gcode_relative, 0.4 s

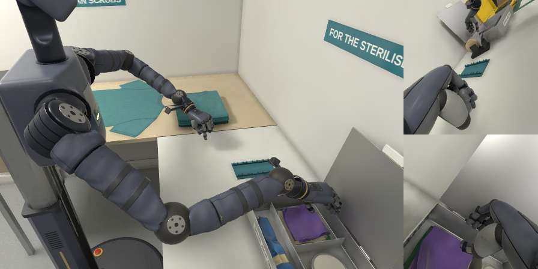R 748 -348 948, 31 -4 -95, 94 -11 31, 32, tips 15 23 125, 21 71 126, 4 70 125, -13 71 122, -28 73 109. L 530 165 922, 21 -32 -93, -50 78 -38, 0, tips 22 -44 80, 18 -48 125, 6 -44 74, -10 -40 66, -22 -39 60. Base. Camera 236 -794 1611, 23 80 -56, 96 -28 -1

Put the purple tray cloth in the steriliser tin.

T1 G91 G1 X-10.5 Y1.9 Z25.6 A0.0 B0.0 C0.0 S32.4
